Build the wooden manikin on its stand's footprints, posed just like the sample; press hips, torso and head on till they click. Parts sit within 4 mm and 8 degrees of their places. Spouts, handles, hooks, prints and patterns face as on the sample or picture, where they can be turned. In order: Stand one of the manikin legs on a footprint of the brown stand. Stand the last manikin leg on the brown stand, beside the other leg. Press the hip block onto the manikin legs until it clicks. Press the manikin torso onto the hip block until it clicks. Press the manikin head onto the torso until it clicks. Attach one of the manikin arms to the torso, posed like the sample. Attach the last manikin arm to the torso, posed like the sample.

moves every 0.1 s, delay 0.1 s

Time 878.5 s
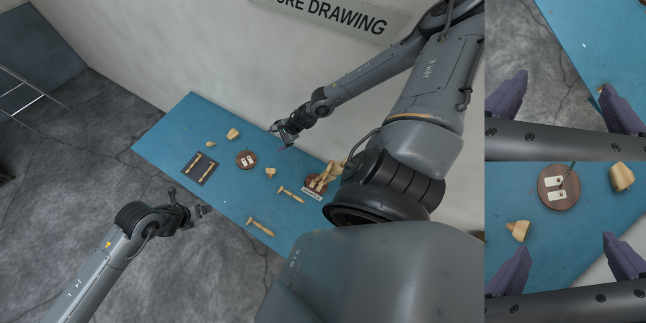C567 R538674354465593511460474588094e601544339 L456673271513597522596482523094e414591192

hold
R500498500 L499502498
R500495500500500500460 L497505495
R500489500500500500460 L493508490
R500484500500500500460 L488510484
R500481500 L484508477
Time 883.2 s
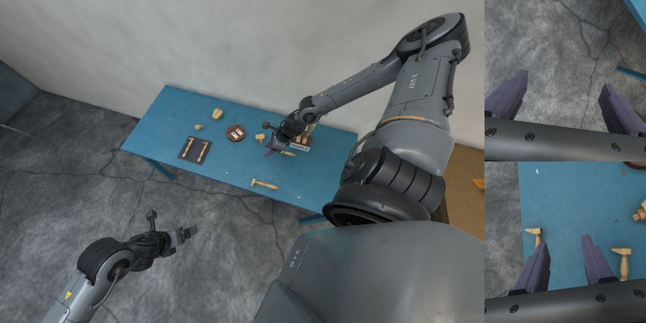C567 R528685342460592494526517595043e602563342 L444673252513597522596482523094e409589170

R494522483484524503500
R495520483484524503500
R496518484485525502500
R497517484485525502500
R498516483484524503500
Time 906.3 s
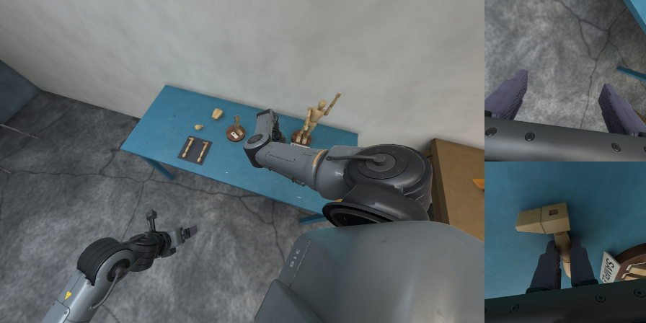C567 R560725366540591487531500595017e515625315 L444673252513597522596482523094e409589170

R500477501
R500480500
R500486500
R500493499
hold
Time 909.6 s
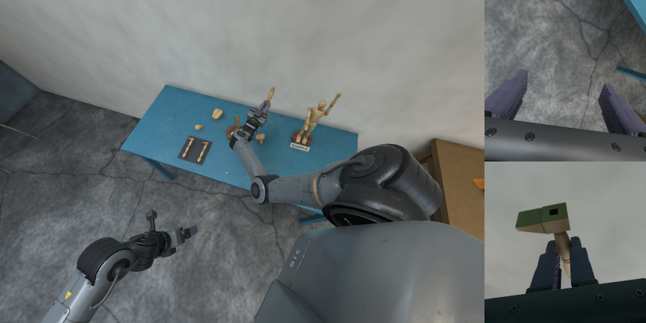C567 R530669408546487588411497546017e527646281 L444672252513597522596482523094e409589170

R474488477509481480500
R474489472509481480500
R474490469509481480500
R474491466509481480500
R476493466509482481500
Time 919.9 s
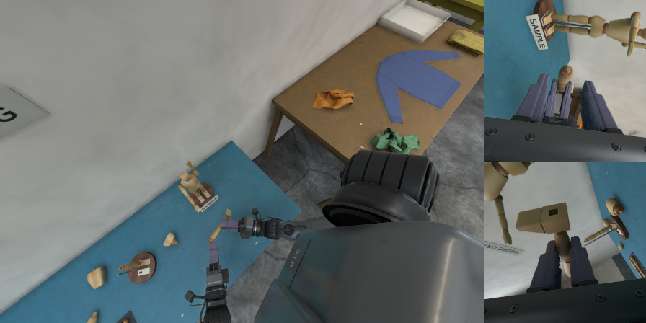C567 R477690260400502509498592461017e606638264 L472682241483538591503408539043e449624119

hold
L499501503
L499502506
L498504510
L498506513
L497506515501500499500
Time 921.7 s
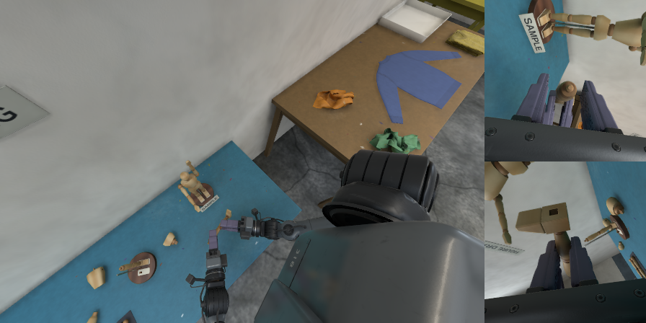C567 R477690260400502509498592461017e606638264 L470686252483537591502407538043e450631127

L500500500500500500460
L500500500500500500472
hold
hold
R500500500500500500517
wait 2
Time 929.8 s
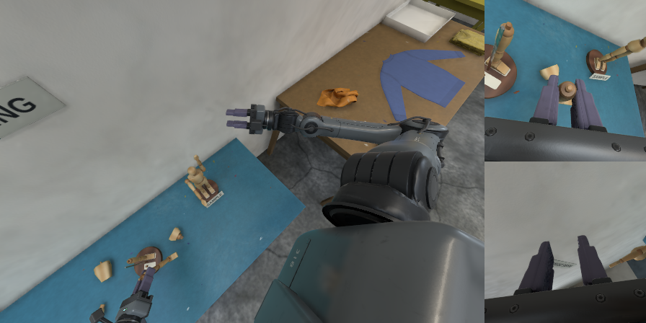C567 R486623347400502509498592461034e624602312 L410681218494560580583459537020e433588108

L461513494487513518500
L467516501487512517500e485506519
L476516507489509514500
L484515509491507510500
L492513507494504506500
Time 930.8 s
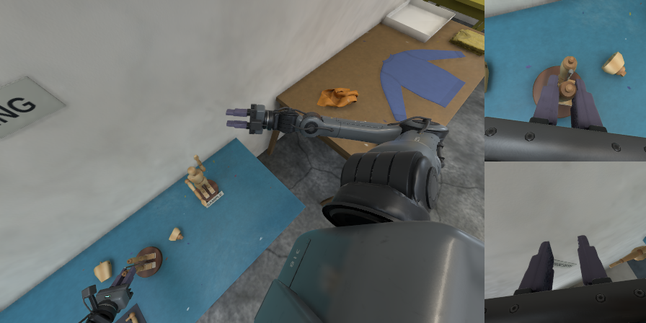C567 R486623347400502509498592461034e624602312 L391692219488577563598500520020e425593120

hold
hold
L500502501
L500504501500499501500
L501505501
L501505501
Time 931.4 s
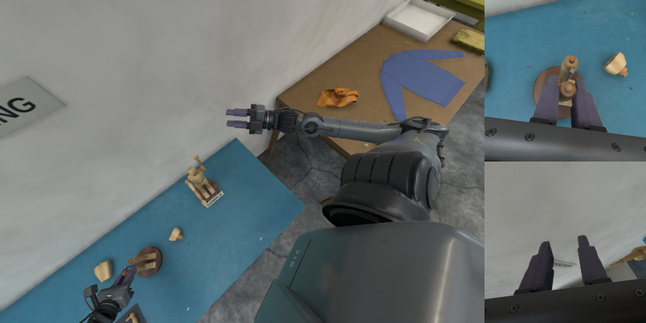C567 R486623347400502509498592461034e624602312 L391694219487576563598500520020e425594120

L500505500
L500505500
L500508499500500499500
L501510498
L501506498499500500500
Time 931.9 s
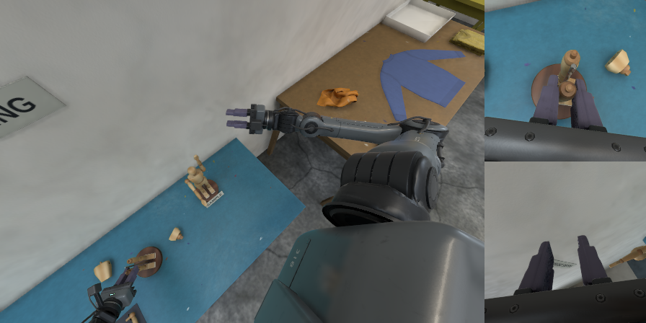C567 R486623347400502509498592461034e624602312 L391697219487576563598500520020e425596121

L501503498
hold
hold
L500501499499500500500
L500500500500500500514
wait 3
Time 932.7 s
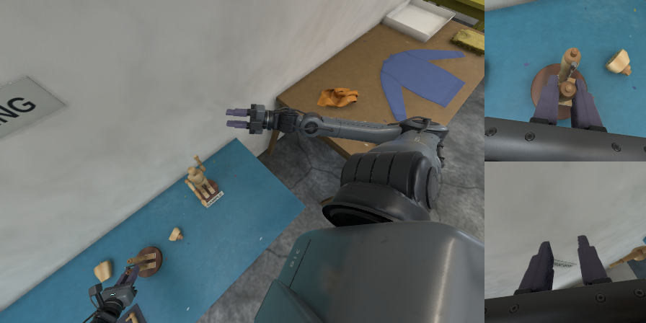C567 R486623347400502509498592461034e624602312 L391697219487576564598500520020e425596121

hold
hold
hold
L500497499
L501494496
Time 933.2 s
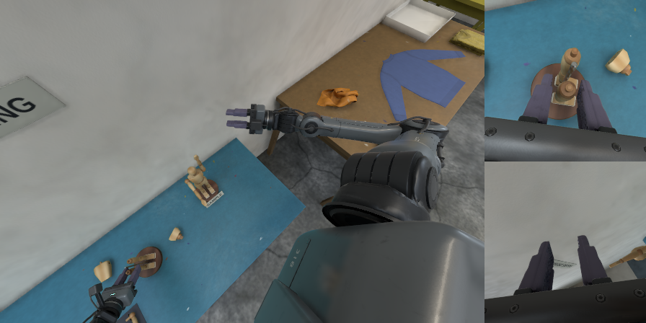C567 R486623347400502509498592461034e624602312 L391697219487576563598500520034e425596121

L501490492
L503485490501499501500
L506479491502498503500
L509475495504496506540
L514475504507492508540
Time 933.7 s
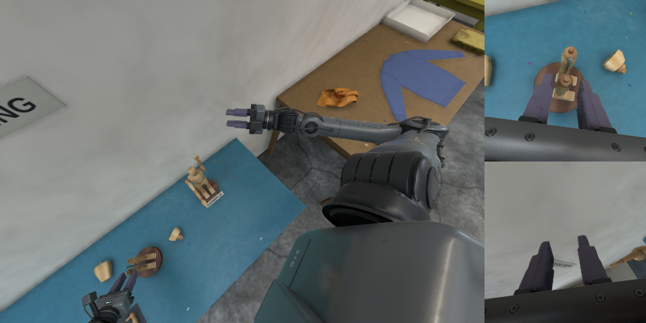C567 R486623347400502509498592461034e624602312 L393689215483574565597503523034e429590113

L519478514509488509540
L523485524510483509540
L524495531509480507532
L525507534507478503500
L524517534505478499500
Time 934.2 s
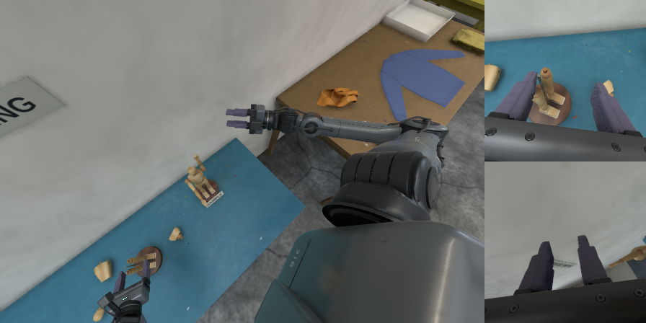C567 R486623347400502509498592461034e624602312 L403680224456560567587511547078e431596114

L523526532503478496500e506556546
L522532529501478494500
L520536527499478492500
L519539524498479490500
L516536520499482490500
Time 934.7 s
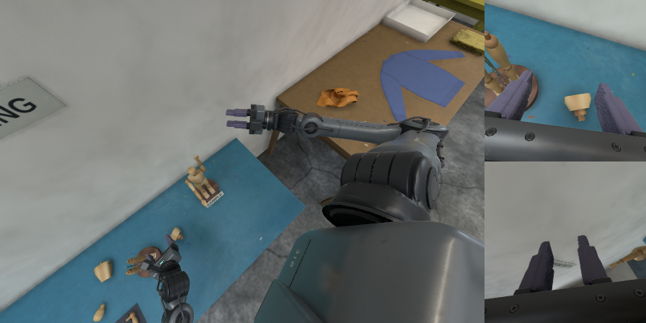C567 R486623347400502509498592461034e624602312 L415695241437563546560502580082e436626138

L512532514499486492500
L508524509498490494500
L505515505499494496500
L502507502500497498500
L500502500
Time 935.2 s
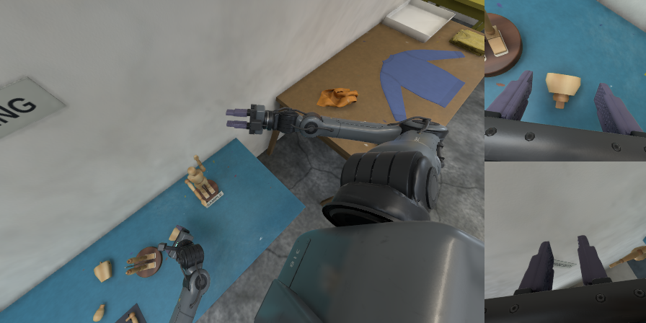C567 R486623347400502509498592461034e623602312 L421711248438573529539497592082e445638153

hold
hold
hold
L498503501
L497507502
L495512503
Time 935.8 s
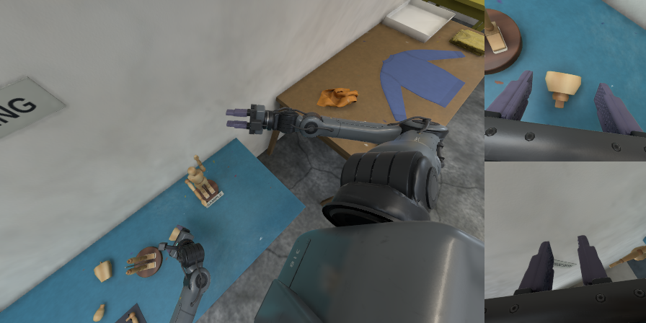C567 R486623347400502509498592461034e624602312 L421712249438573528538497592082e446638153

L493516503
L491519504500501499500
L491520505
L491518504
L493514504
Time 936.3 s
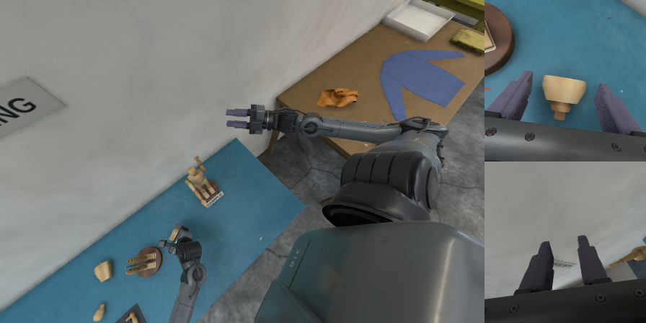C567 R486623347400502509498592461034e624602312 L416722251438573528539497592082e449641157

L496509502
L498505501
hold
hold
hold
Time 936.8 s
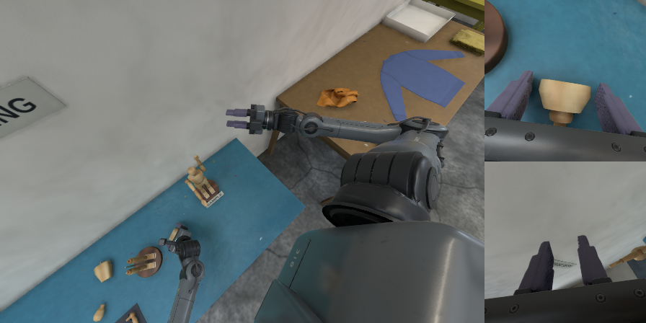C567 R486623347400502509498592461034e624602312 L415726252439573529539497592082e450642159

L500500500500500500460
L500500500500500500460
L500500500500500500460
hold
L500500500500500500460
L500500500500500500460
L500500500500500500490
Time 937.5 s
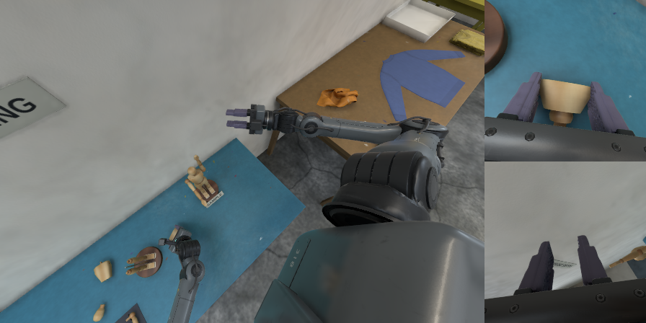C567 R486623347400502509498592461034e624602312 L415726252439573529539497592060e450642159

L500500500500500500490
L500497500500500500490
L500492500
L499486500
L499479500
L500478500
L500483500
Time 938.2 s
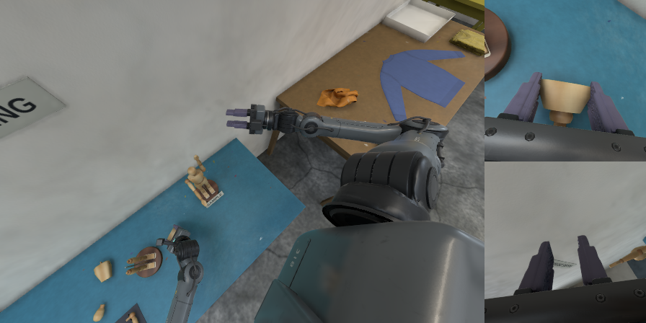C567 R486623347400502509498592461034e624602312 L415718252439573529539496592059e447640156

L500490500
L500496500
hold
hold
L498498501502498499500
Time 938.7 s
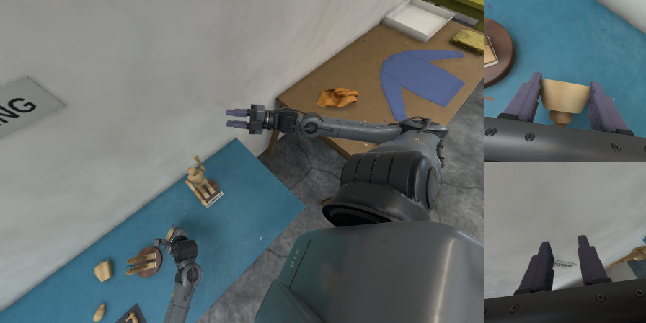C567 R486623347400502509498592461034e624602312 L415714252439574529539497592059e446639155

L496496501506495498500
L493493502511492497500
L491491502515489496500
L489487502518486495500
L487485501521483494500
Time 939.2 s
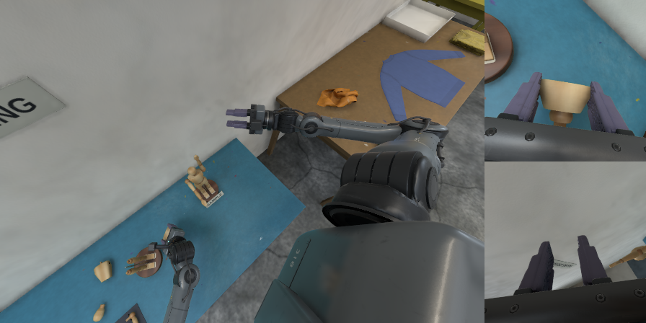C567 R486623347400502509498592461034e624602312 L411711253438571533524477594059e449640151

L486484500522482493500
L487485498522483493500
L488484496521483493500
L488484495521482493500
L488484495521482493500
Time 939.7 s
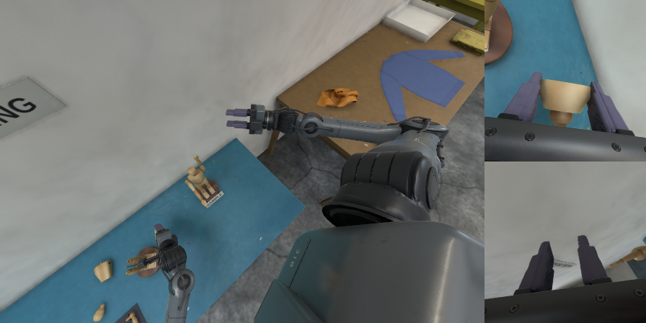C567 R486623347400502509498592461034e624602312 L404702252435564540488439578059e456642146

L489484493521482493500e516506494
L489483492521482493500
L489484491521482493500
L489484490521481493500
L490484489521481493500
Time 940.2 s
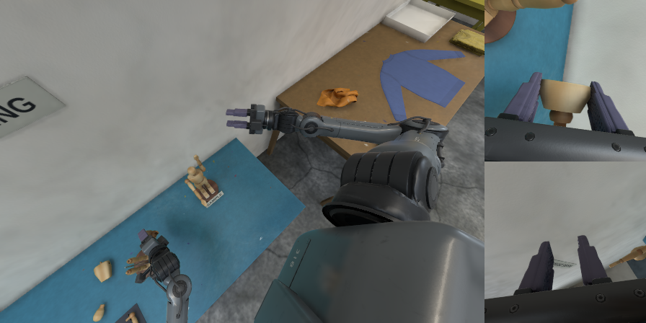C567 R486623347400502509498592461034e624602312 L398694248430558541459419543059e462644143

L491485488520481493500
L491486487520481493500
L491486488520481494500
L492487487520480494500
L493487486520480493500
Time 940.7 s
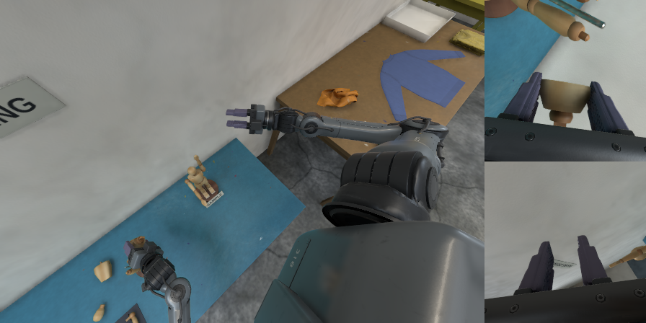C567 R486623347400502509498592461034e624602312 L392684240422552535441421485059e473648143

L493488486519480494500
L494490486519479495500
L495491487519479495500
L496492487518479495500
L495493486518479495500
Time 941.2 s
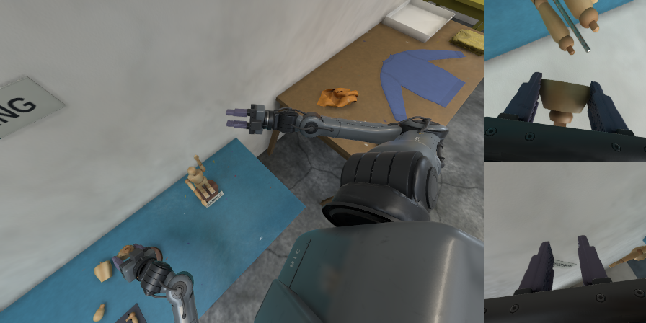C567 R486623347400502509498592461034e624602312 L389679233416550522449442436059e483651151

L496494487518478495500
L498495488518478496500
L499497489517477497500
L499499488517477497500
L500501490516477497500
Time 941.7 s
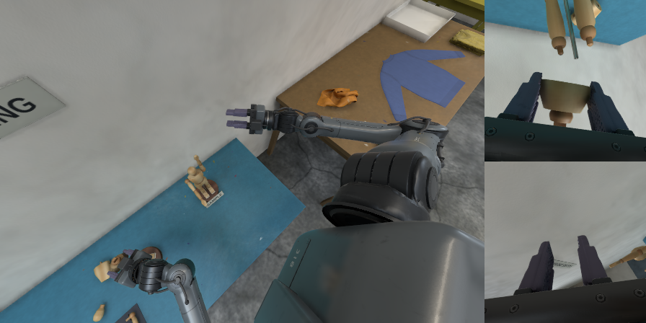C567 R486623347400502509498592461034e624602312 L388676226415552505477471407059e489653162

L501503491515477498500
L502505494513480498500e509498531
L502506496509485499500e512496529
L502506497506490499500e509497520
L501506498503494499500
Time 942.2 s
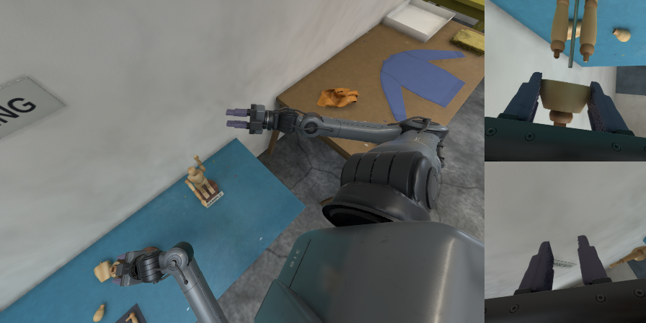C567 R486623347400502509498592461034e624602312 L389679222419557486516498401059e495652180

L500504498501497500500
L500502500
L500502500
L500501500
hold
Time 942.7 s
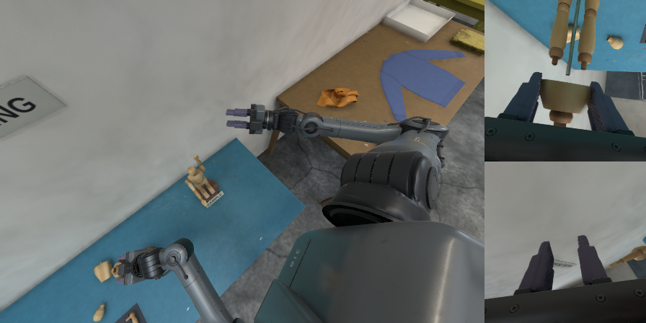C567 R486623347400502509498592461034e624602312 L389680221420557484520500402059e495651181

hold
L500502500500501500500
L500504500
L500505499500501500500
L499504500
